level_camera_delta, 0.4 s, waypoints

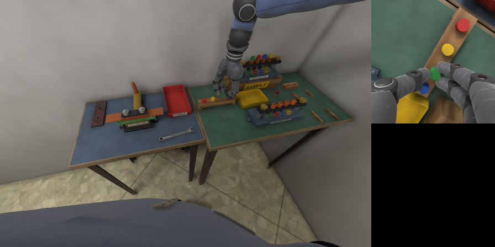R 187 467 532, 0 100 -1, -62 0 78, 10, tips 0 -17 177, 15 15 178, -15 16 179. Base. Camera 555, 0 80 60, 100 0 0

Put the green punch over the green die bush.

R522429490500500500490t500508497i500495498m500492498 B500500500
